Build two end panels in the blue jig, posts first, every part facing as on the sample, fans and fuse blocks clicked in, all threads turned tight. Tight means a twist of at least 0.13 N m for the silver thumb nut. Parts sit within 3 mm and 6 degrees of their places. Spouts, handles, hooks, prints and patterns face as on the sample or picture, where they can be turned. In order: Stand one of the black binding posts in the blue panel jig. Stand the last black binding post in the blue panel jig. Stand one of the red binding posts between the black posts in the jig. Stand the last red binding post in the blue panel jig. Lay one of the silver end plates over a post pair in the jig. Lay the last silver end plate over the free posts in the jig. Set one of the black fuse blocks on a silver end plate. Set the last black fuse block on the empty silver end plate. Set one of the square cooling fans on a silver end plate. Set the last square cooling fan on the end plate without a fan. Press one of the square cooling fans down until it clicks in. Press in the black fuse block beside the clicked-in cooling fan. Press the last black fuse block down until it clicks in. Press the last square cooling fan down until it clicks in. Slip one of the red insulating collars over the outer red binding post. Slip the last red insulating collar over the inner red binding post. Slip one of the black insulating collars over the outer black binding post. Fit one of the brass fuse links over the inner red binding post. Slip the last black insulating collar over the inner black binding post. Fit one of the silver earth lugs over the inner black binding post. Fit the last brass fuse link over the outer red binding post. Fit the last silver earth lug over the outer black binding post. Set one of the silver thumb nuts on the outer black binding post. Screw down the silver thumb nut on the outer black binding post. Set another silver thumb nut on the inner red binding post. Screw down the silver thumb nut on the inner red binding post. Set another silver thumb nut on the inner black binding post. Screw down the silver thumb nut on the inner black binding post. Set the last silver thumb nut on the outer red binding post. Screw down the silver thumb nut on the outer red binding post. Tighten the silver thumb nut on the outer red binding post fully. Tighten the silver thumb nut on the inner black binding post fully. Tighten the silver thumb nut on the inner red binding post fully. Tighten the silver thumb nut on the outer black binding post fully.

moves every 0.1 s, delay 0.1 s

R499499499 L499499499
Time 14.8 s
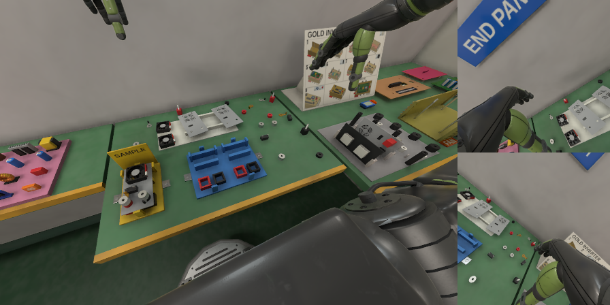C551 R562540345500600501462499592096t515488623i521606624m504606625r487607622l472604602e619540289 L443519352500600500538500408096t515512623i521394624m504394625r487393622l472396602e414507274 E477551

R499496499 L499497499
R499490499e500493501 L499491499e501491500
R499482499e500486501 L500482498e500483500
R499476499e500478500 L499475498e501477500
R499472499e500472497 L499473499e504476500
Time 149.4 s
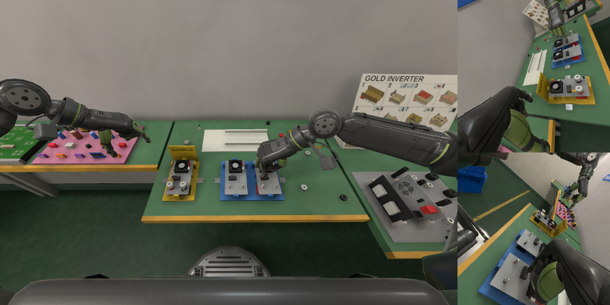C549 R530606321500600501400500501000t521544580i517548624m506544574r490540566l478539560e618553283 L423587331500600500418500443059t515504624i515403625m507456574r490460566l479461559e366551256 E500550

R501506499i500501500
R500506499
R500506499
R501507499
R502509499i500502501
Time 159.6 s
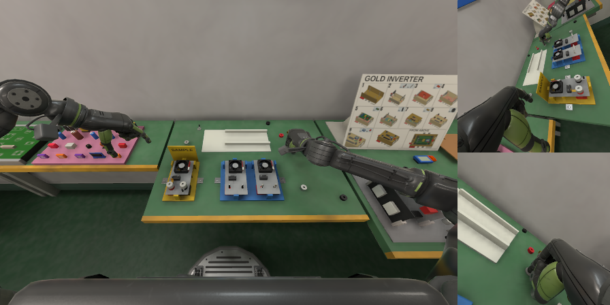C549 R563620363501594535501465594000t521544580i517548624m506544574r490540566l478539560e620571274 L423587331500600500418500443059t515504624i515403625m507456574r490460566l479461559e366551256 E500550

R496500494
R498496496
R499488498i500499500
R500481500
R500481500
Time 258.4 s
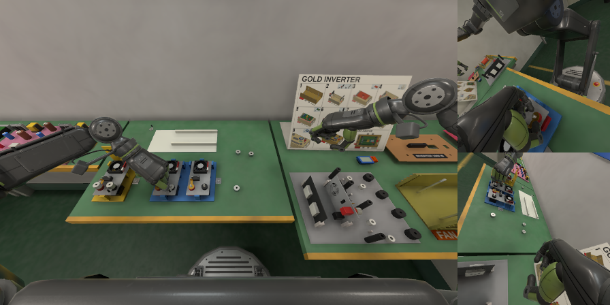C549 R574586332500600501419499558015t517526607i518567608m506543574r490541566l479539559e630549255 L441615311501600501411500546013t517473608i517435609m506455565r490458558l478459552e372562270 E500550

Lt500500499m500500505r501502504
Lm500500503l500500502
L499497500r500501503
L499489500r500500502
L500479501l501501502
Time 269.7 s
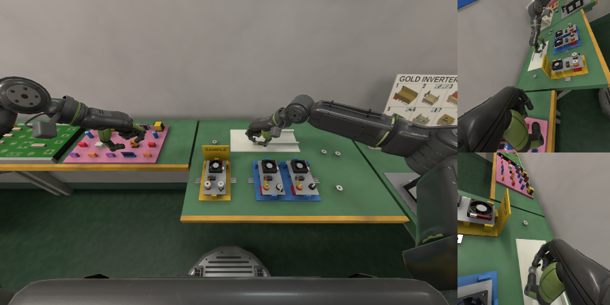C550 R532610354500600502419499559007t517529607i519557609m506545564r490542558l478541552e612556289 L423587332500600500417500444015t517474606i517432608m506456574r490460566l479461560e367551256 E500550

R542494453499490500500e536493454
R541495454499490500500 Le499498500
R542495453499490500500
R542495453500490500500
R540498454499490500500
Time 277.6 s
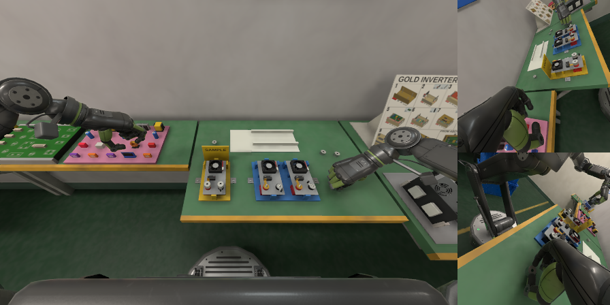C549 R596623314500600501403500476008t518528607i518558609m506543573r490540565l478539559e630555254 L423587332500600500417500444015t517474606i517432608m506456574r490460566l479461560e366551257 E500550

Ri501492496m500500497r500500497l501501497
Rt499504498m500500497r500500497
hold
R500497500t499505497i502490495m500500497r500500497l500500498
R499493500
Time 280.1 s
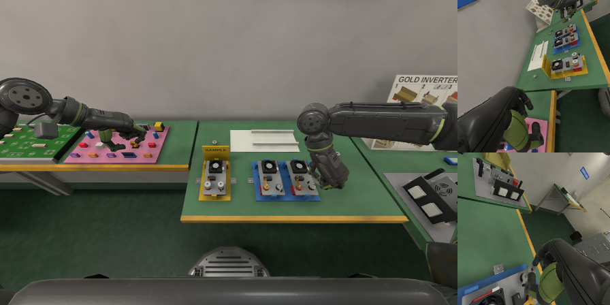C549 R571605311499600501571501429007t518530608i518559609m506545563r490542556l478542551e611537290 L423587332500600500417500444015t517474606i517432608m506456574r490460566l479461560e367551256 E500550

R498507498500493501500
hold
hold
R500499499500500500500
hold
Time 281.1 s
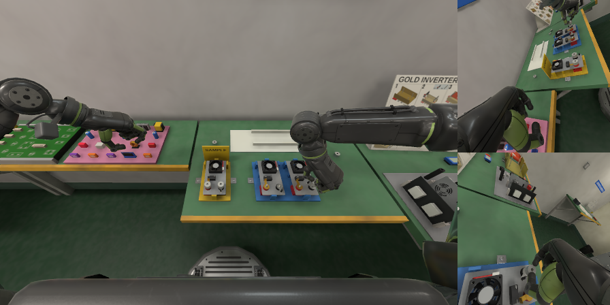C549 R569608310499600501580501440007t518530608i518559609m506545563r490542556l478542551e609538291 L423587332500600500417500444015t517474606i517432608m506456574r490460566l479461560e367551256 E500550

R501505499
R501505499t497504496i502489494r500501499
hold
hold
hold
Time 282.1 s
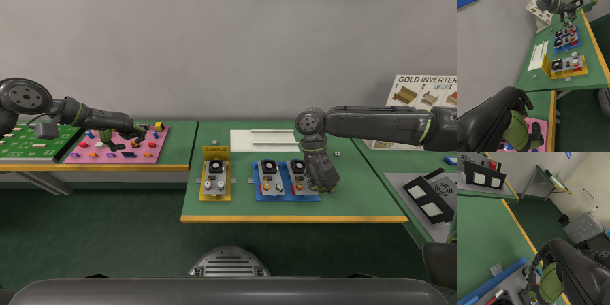C549 R568611311500600501535501406007t517530607i518559609m506545563r490543556l478542551e611541290 L423587332500600500417500444015t517474606i517432608m506456574r490460566l479461560e367551256 E500550

R501501501500561501500
R501500501500561501500e525505465
R501500502500561500500
R502500501500561500500
R502501501501561500500
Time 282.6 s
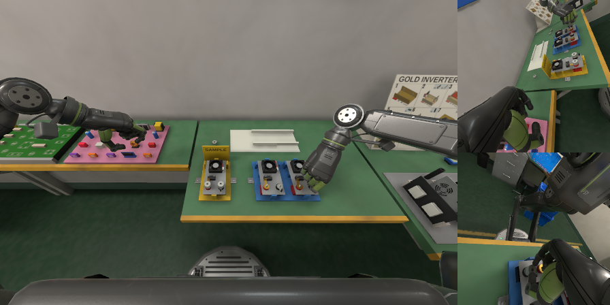C549 R568610312500600501432501427007t517530607i518559609m506545563r490543556l478542551e623544274 L423587332500600500417500444015t517474606i517432608m506456574r490460566l479461560e367551256 E500550

R503501500501562500500
R503500500501560501500
R503500500500554501500
R502500499500548501500
R501501499500545501500
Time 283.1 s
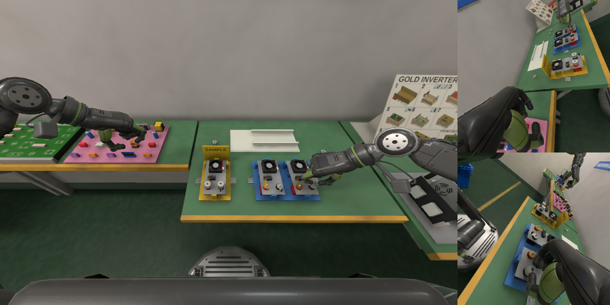C549 R569610313501600501403500526007t517530607i518559609m506545563r490543556l478542551e632550247 L423587332500600500417500444015t517474606i517432608m506456574r490460566l479461560e367551257 E500550

R501500499501542500500
R502500498500540500500
R501500499500535500500
R501500499500520500500
R501500499501507500500
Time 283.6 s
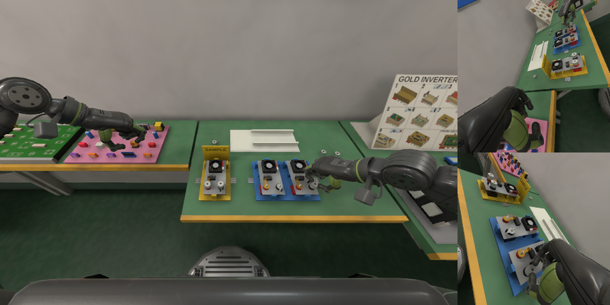C549 R570610312500600501446500584007t517530607i518559609m506545563r490543556l478542551e633552236 L423587332500600500417500444015t517474606i517432608m506456574r490460566l479461560e367551257 E500550

hold
hold
R500500500499499500500t499503498i502493496
R500500500499495500500t500501499i501498499
R500501500500482500500t500498500i500501500
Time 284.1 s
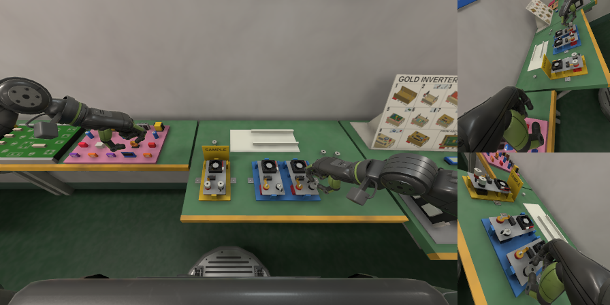C549 R570610312500600501451499587007t517530607i518559609m506545563r490543556l478542551e633552235 L423587332500600500417500444015t517474606i517432608m506456574r490460566l479461560e367551257 E500550

R500501499500469500500t500495501i499504500
R500500500500462500500t499493501i498508500m500500501r500499501l500500501
R499499501500459500500t500498500i499508499m500499505r500498504l501498503
R499499501500456500500t500502498i499505498m500498507l501498505
R498499500500452501500i500500499m500498508r500499507l500499503
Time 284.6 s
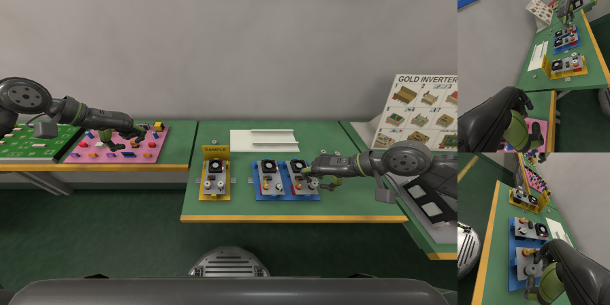C549 R570611312501600500413500550016t516524608i517567609m506545564r490542557l478541552e632551241 L423587332500600500417500444015t517474606i517432608m506456574r490460566l479461560e366551257 E500550

R498499499500446501500t501502499m500500506r500499505l500499502e490493546
R498499499501442500500m500500504r500500504l500500502
R498499500501440500500i500499500m500501503r500500502e482491553
R498500499500440500500m500500502r500500502l500500502
R499499498500440500500l500500502
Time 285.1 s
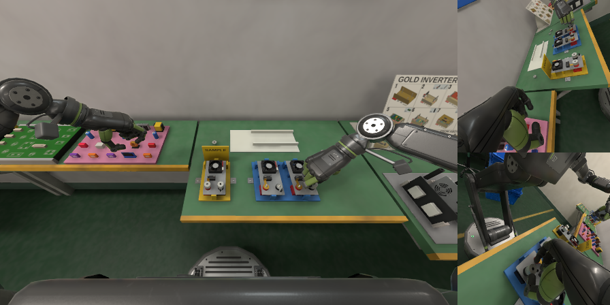C549 R568611312500600501417501444012t517528606i517567608m506544574r490541564l478540557e625547271 L423587332500600500417499444015t517474606i517432608m506456574r490460566l479461560e366551256 E500550

R500499497500440499500e475496542
R501499498500441499500r500500501
R501499498500441499500l501500501e477493530
R501500497500441500500
R501499498500440500500e482488519
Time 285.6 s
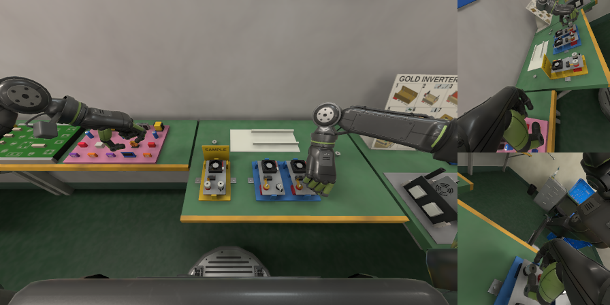C549 R568610311500600501501501400012t517528606i517566608m506543574r490540566l478540559e615545286 L423587332500600500417500444015t517474606i517432608m506456574r490460566l479461560e367551256 E500550

R501499498500441500500e485483514
R501499499501450500500e488483509
R501499499500473500500
R501499499500492500500
hold
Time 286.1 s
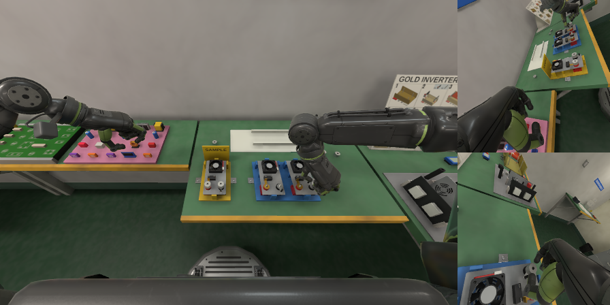C549 R569611311499600501580501439012t517528606i517566608m506543574r490540566l479540559e609539292 L423587332500600500417500444015t517474606i517432608m506456574r490460566l479461560e367551256 E500550

hold
hold
R500500499500501500500t500503500i501496500
R500500499500502500500t500505500i501495500
R501500499500502500500i501495500
R501499499500506500500i500495500
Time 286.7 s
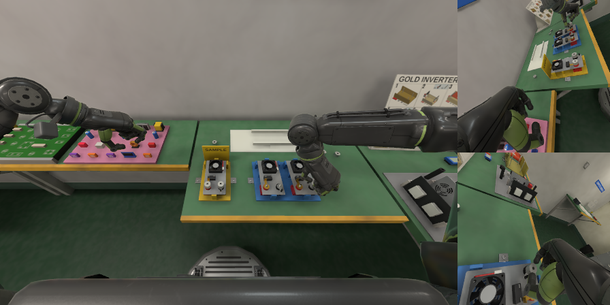C549 R568611311500600501579501439007t518531607i518563608m506543574r490540566l479540559e608539293 L423587332500600500417500444015t517474606i517432608m506456574r490460566l479461560e367551256 E500550

R500499499500526500500t500498499i500499499
R500500499500547500500t500501498i500497498m500500499r500500499l500500499e508503493
R500500500500557500500t501504497i501495497m500500497r500500497l500500497
R500499501501559500500t500502499i500497499
R500499501501560501500t501504499i501495498m500500497r500500497e521505476
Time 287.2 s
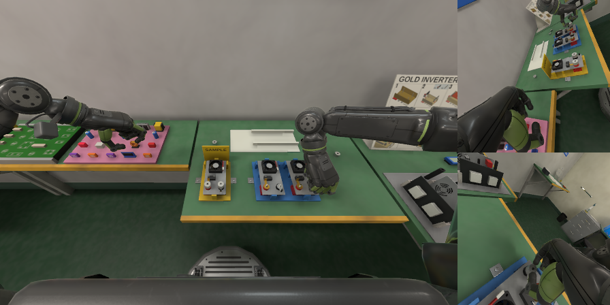C549 R568611311500600501532501405006t517531606i518561608m506543573r490540565l479540558e611541290 L423587332500600500417500444015t517474606i517432608m506456574r490460566l479461560e367551256 E500550

R501499500500560501500t500504498i501494497m500500497r500500497l500500498
R501499500500559500500t500505498i501493497m500500497l500501498
R501499501500559500500t500506498i501492497m500500497r500500497l501501498e525507460
R501499500501559500500t500506497m500500497r500500497l501501498
R502500500501559500500
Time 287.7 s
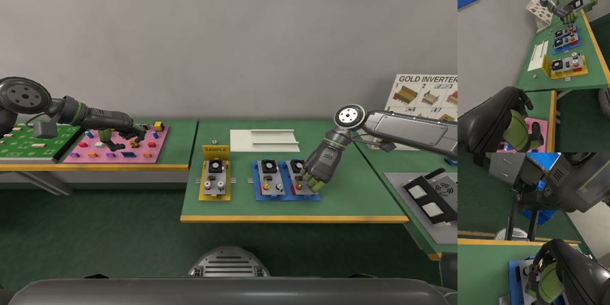C549 R568611312500600501430501429006t518531606i518561608m506543568r490540561l479540555e623544273 L423587332500600500417500444015t517474606i517432608m506456574r490460566l479461560e367551256 E500550

R502500500501560500500m500500497r500501497l500500498
R502500499501559500500
R502500499501552501500
R502500499501546501500m500501498r499501499l500501499
R501500499501543500500
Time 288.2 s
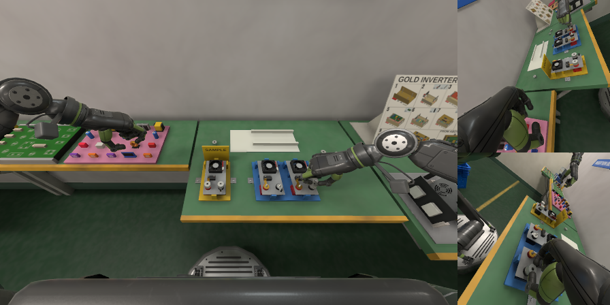C549 R569611313500600500404500527006t518531607i518561608m506544565r491541557l479541552e632550247 L423587332500600500417500444015t517474606i517432608m506456574r490460566l479461560e366551257 E500550

R501500498501541499500
R501500498500539499500m500501499r500501499e499506483
R500500499500533500500
R500499499500519500500
R500499499500507500500
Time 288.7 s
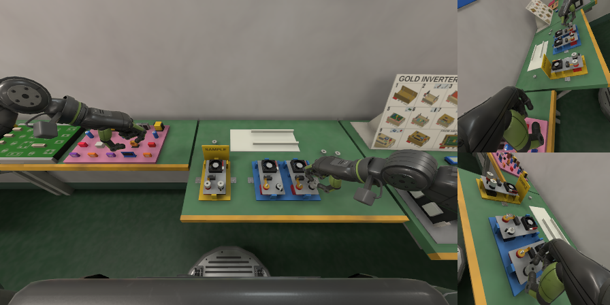C549 R570610312500600501446499584007t518532607i518561608m506545563r490542556l479542551e633552235 L423586332500600500417500444015t517474606i517432608m506456574r490460566l479461560e367551257 E500550

hold
hold
R500500499500498500500t500504498i501495497
R500500499500494500500t500501500i500499500
R500500500500482500500t500498500i500502500
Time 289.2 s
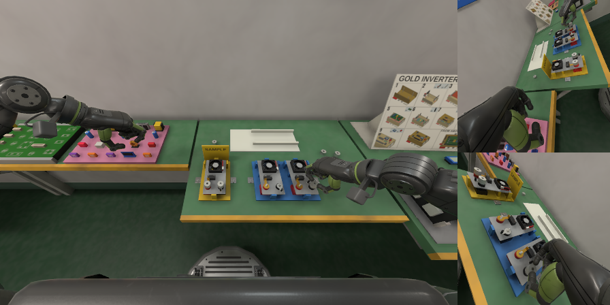C549 R570610312500600501451499587007t518532607i518561608m506545562r490542556l479542551e633552235 L423586332500600500417500444015t517474606i517432608m506456574r490460566l479461560e367551257 E500550

R500500500500470500500t500496501i500504500
R499500500500463500500t500495500i500505500
R499499501500458500500t500497500
R499499501500455500500m500499504r500498502l500499502e498491531
R498499500500452500500t499501500m500499506r500498506l500499503
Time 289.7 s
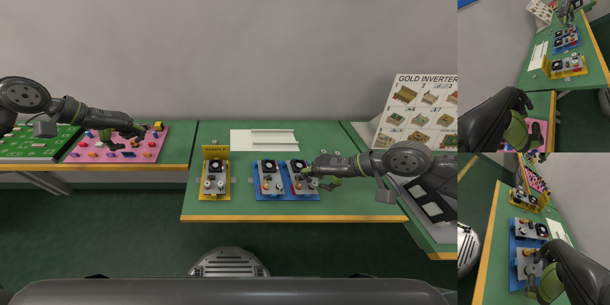C549 R570611312501600501413500549014t518527607i518566608m506545562r490542556l479542551e632551241 L423586332500600500417500444015t517474606i517432608m506456574r490460566l479461560e366551257 E500550

R498500499500447500500l501497504
R498500499500442500500m500500506l500499505e486485553 Le499501500
R498499499500441500500m500500505r500500502l500499504
R499498500500441500500m500499505r500500502l500500503e477486552
R499500498500440500500r500500502
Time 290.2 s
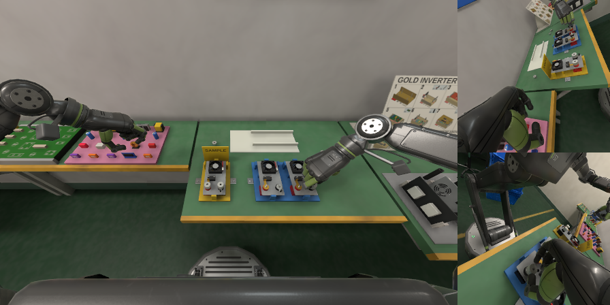C549 R568612312500600501417501445012t517528607i518566608m506544572r490540563l478539558e624545271 L423588332500600500417500444015t517474606i517432608m506456574r490460566l479461560e366552256 E500550

R500498498500440500500r500500502l501500502
R500498498500441500500r500500502e475494536
R501500498500441500500r500500502
R501500497500440499500e479492524
R501500497501441499500
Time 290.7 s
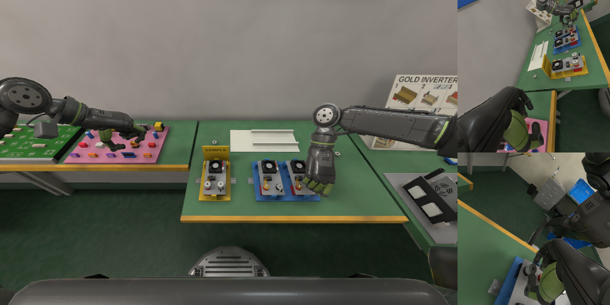C549 R568611311499600501502501400012t517528607i518566608m506543574r490540565l479539560e614542287 L423587332500600500417500444015t517474606i517432608m506456574r490460566l479461560e367552256 E500550

R501498498501441500500e487492512
R501498499500450500500
R501499499499473500500
R501500499500492500500
hold
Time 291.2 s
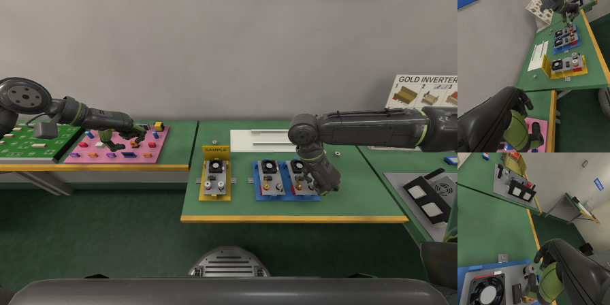C549 R568611311499600501580501439012t517528607i518566608m506543574r490540566l479539560e609539293 L423587332500600500417500444015t517474606i517432608m506456574r490460566l479461560e367552256 E500550

hold
hold
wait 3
R501500499500501500500t500505499i500494499
R501500498500502500500
R501500498500502500500
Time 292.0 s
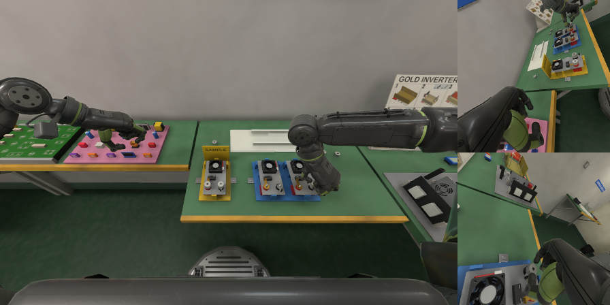C549 R569611311500600501579501439008t517530607i518564608m506543574r490540566l479539560e608539292 L423587332500600500417500444015t517474606i517432608m506456574r490460566l479461560e367552256 E500550

R501499499500506500500t500498500i500499500
R500500499500525500500t501500499i501498499r500500499l500500499
R500500500500547500500t501502498i501497498m500500498r500500497l500500498e507504494
R500500501500557501500t501504498i501495498m500500497l500500497
R500499501500559501500t500503499i500496499m500500497r500500497e517504482
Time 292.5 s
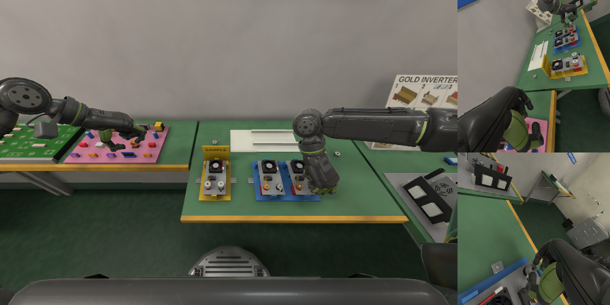C549 R568611311500600501542501409006t517531606i519561607m506543573r490540564l479539559e610541291 L423587332500600500417500444015t517474606i517432608m506456574r490460566l479461560e367552256 E500550

R501499500500559500500t500503499m500500497r500500497l500500497
R501499500500560500500t501504499i501494498m500500497r500500497
R501500500501560501500t501505498i501493497m500500497r500500497l501501498e526505463
R501500500501559501500t501506497i501492496m500500497r500501497l501501498
R502500500500559500500
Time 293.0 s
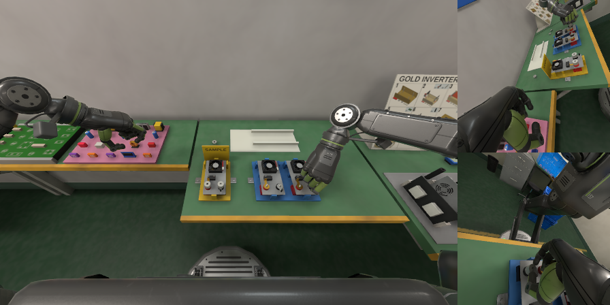C549 R568611312500600501438501422006t517531607i518561608m507543568r490540560l479540555e621543278 L423587332500600500417500444015t517474606i517432608m506456574r490460566l479461560e367551256 E500550

R502500500500560500500t501507497m500500497r500501498l500500498
R502500499501559500500
R502500499501558500500m500501497r499501498l500501498
R502500499501553501500
R502500498501547501500
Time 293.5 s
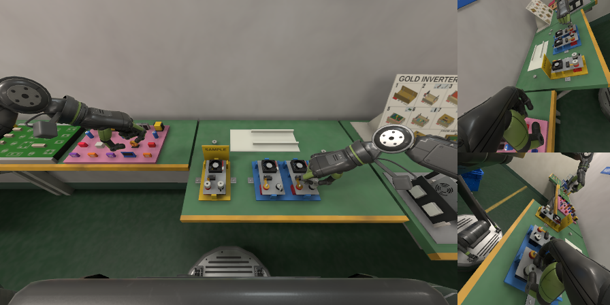C549 R569611312501600500402501519006t517531607i518561608m507544564r490542557l479541552e631549251 L423587332500600500417500444015t517474606i517432608m506456574r490460566l479461560e367552257 E500550

R501500498501543500500m500501499r500501499l500501499
R501500498501541499500
R501500498501539499500
R500500499501534500500
R500500499501519500500
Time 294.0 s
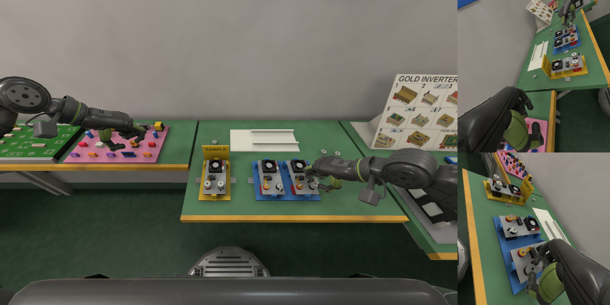C549 R570611312500600500442500582007t518531607i518561608m507545563r490543556l478542551e633552236 L423587332500600500417500444015t517474606i517432608m506456574r490460566l479461560e367552257 E500550

hold
R500499500500501500500
hold
hold
hold
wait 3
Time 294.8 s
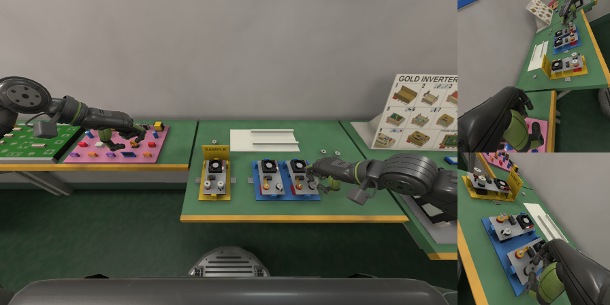C549 R570610312500600501452499588007t518531607i518561608m507545563r490543556l478542551e633552235 L423587332500600500417500444015t517474606i517432608m506456574r490460566l479461560e367552257 E500550

R500500500500498500500t500504498i501495498
R500500500500495500500t500501500i500499500
R499500500500482500500t500498500i500502500
R499500500500469500500t500496502i500504500
R500500501500463500500t500495500
R499499501500459500500t500498500i500504500m500500501
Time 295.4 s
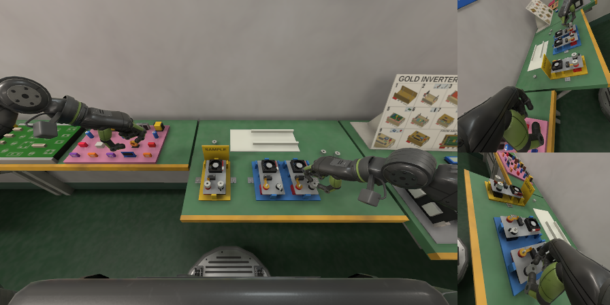C549 R570611312500600501431500573009t518530607i518563608m507545563r490543556l478542551e633552237 L423587332500600500417500444015t517474606i517432608m506456574r490460566l479461560e367552257 E500550

R499499500501455500500m500499505r500498503l500500503
R498499500501452500500m500498507r500498506l501498505
R498499500500446500500t500500499m500498508r500499505l500499503e490493547
R498499499500442500500m500500506r500500503l501498505
R499499499500441500500m500500504r500500502e482492553
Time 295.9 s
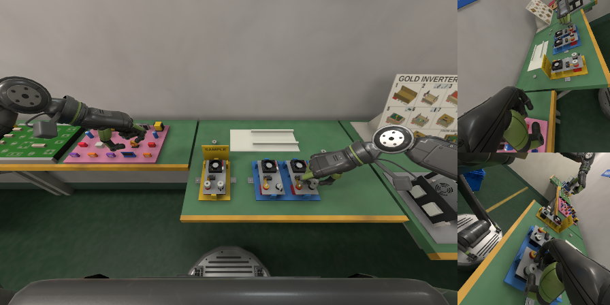C549 R569611312500600501400500496012t518528607i518567608m507543569r490541561l478540555e630549254 L423586332500600500417500444015t517474606i517432608m506456574r490460566l479461560e366552257 E500550

R499500498500440500500r500500502
R499499499500440500500m500500502r500500502l500500502
R499500498500440499500r500500502e474495544
R500499498500441499500r500500502l500500501
R501499497500440499500r500500502e477493530
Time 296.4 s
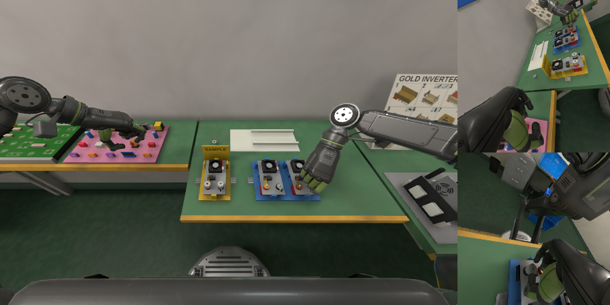C549 R568611312499600501458501409012t518528606i518567608m507543574r490541564l479539559e620547280 L423587332500600500417500444015t517474606i517432608m506456574r490460566l479461560e367551256 E500550

R501500497500441500500
R501499498501441500500e483491518
R501499498500441500500e485483514
R501499499500450499500
R501499499500472499500
